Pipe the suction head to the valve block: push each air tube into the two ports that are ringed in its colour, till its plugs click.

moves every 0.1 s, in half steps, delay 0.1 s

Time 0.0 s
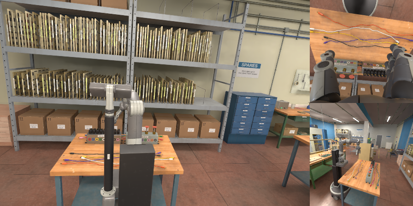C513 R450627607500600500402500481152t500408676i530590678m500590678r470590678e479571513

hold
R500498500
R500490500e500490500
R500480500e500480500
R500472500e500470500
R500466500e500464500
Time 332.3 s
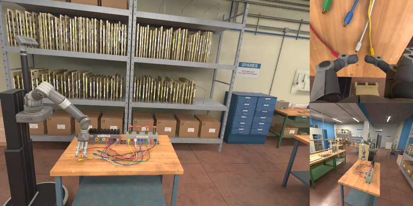C513 R358705607496600494517495402016t500479658i530621660m500518660r470625657e302566575

R502498506
Ri500503497
hold
R502502500
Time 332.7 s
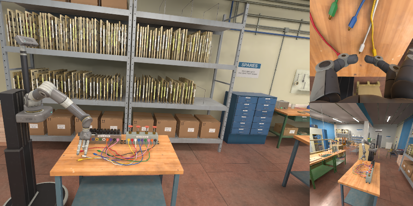C513 R360704610495600494515495401016t500479658i530625657m500518660r470625657e304565577

R508514496500508500500
R514528490500516500500
R520546487500524500500
R524558485500526500500
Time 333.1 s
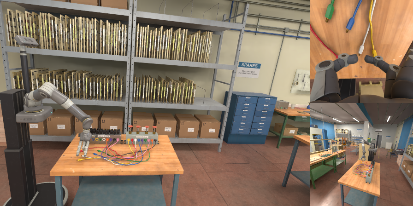C513 R361707609495600495509495401016t500479658i530625656m500518660r470625657e305568577

R516560490500518498500
R506554496500508498500
R500540500
R500528498
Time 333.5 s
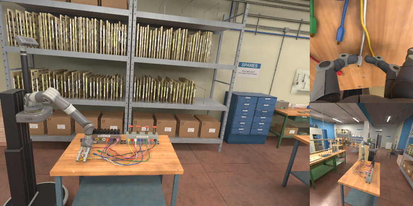C513 R365720607494600496495496400016t500479658i530625656m500518660r470625657e310578578

R500514500
R500504500
hold
Rt500504500m500496500
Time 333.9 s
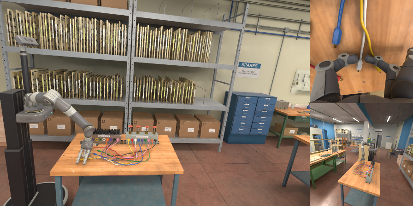C513 R365724607495600496495496400016t500479658i530625656m500518660r470625657e312581578

Rt500505500m500495500
Rm500495500
Rt500504500m500495500
Rt500504500m500495500
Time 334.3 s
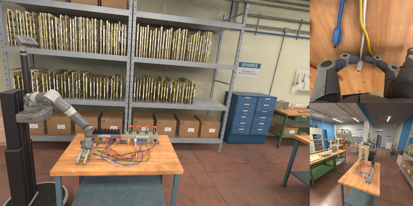C513 R365724607495600496495495400008t500483658i530625656m500514660r470625657e312581578

Rm500495500
Rt500504500m500495500
Rt500504500m500495500
R500502500t500505500m500494500
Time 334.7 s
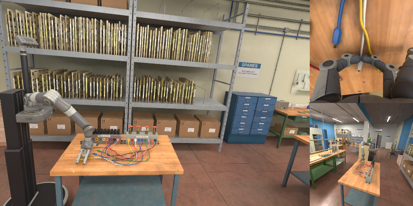C513 R365724607495600496495495400000t500486658i530625656m500509661r470625657e312581578

Rt500501499m500498499
Rt500507495i500496503m500489493r500497503
Rt500512492i500493506m500480487r500493506
R500496500t500516489i500493506m500475482r500493506
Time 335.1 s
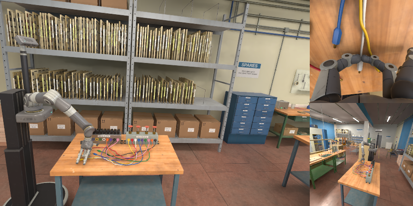C513 R365724607495600496495495400000t500487659i530624657m500509662r470624657e312581578

R500478500i500492506r500492506
R500462500i500492506r500492506e488478494
R500454500i500492506r500492506
R500460500i500492505r500492505
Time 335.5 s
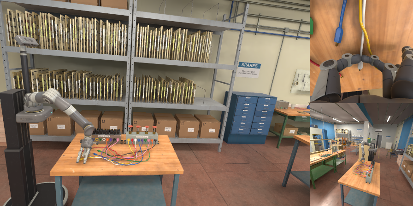C513 R365720607495600496496495400000t500487659i530614665m500508661r470615665e310578577

R500476502i500492505r500492505
Ri500492505r500493504
Ri500492505r500492504
Ri500492504
